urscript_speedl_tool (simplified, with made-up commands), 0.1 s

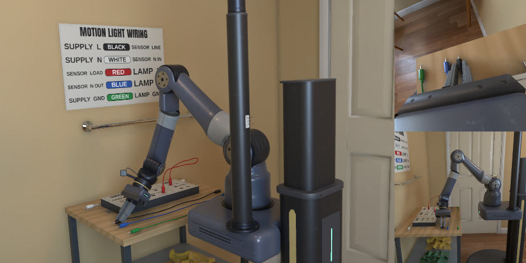R -290 497 1349, -52 73 -45, -66 0 75, 13. Base. Camera 516, -1 15 99, 100 4 0

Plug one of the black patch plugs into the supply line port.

speedl(in_tool([0.066, 0.011, -0.080, -0.04, -0.55, -0.03]), a=5)
rq_move(254)
set_base([0.000, 0.000, 0.00])
